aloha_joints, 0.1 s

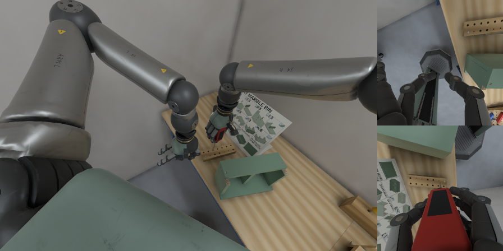R joints 109 -5 -117 81 -63 24 36, 518 77 258, -3 1 -100, -79 62 3, 36, tips 0 -25 144, 23 27 146, 0 29 145, -23 10 143. L joints 113 36 -116 139 -68 3 -50, 352 157 258, -1 0 -100, 50 -86 -1, 16, tips 0 18 145, 23 -103 129, 0 -16 147, -23 -102 129. Torso joints 853. Base. Camera 126 35 775, 57 27 -77, 43 -90 0
[1.978, 0.630, -2.030, 2.430, -1.194, 0.061, -0.877, 0.13, 0.000, 0.018, 0.145, 0.023, -0.103, 0.129, 0.000, -0.016, 0.147, -0.023, -0.102, 0.129, 1.900, -0.093, -2.042, 1.414, -1.107, 0.424, 0.621, 0.28, 0.000, -0.025, 0.144, 0.023, 0.027, 0.146, 0.000, 0.029, 0.145, -0.023, 0.010, 0.143, 0.853, 0.000, 0.000, 0.000]

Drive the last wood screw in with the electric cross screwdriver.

[1.975, 0.626, -2.030, 2.429, -1.193, 0.058, -0.875, 0.13, 0.000, 0.018, 0.145, 0.023, -0.102, 0.130, 0.000, -0.015, 0.147, -0.023, -0.102, 0.130, 1.827, -0.177, -2.078, 1.325, -1.061, 0.396, 0.635, 0.16, 0.000, 0.011, 0.124, 0.023, 0.002, 0.138, 0.000, 0.013, 0.141, -0.023, 0.001, 0.138, 0.854, 0.000, 0.000, 0.000]
